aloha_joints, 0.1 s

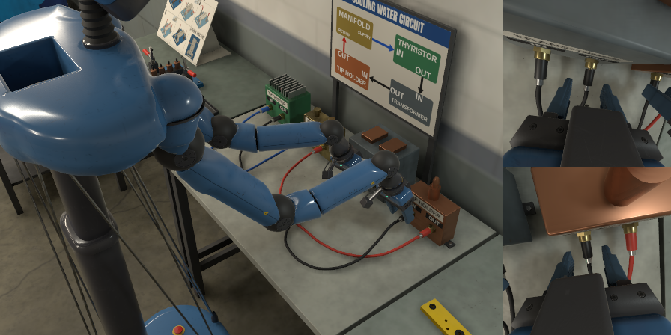R joints 11 31 74 0 -85 -12, 681 -334 71, 33 -7 -94, 1 -100 8, 50. L joints -33 46 47 -1 -68 36, 670 -163 76, 36 -22 -91, 0 -97 23, 50. Torso joints 711. Base. Camera -264 -1133 1223, 39 68 -63, 84 -54 -6
[-0.576, 0.799, 0.827, -0.018, -1.186, 0.628, 0.53, 0.191, 0.543, 1.296, -0.006, -1.491, -0.212, 0.53, 0.711, 0.000, 0.000, 0.000]

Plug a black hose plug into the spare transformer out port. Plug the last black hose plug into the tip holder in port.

[-0.574, 0.691, 1.105, -0.034, -1.360, 0.619, 0.53, 0.195, 0.504, 1.440, 0.005, -1.589, -0.212, 0.53, 0.711, 0.000, 0.000, 0.000]
